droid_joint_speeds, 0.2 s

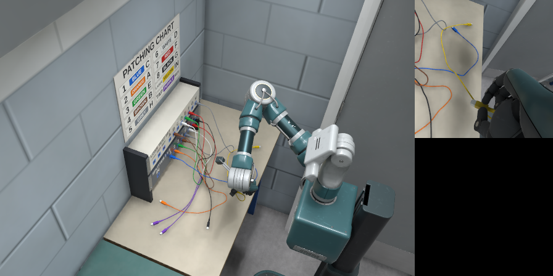R joints 115 24 -108 131 -70 99 37, 337 -76 155, 25 7 -97, -36 -92 -16, 0, tips 18 36 106, 18 56 108, 6 45 63, -10 43 56, -22 42 51. Torso joints 634. Base. Camera 146 774 1345, 25 -65 -72, -92 -39 4

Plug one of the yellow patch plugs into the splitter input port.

[0.07, -0.30, 0.36, 0.04, -0.26, -0.02, -0.51, 1.00, 0.000, -0.020, 0.015, 0.000, 0.015, 0.015, 0.000, 0.000, 0.000, 0.000, 0.000, 0.000, 0.000, 0.000, 0.000, 0.001, 0.000, 0.000, 0.00]
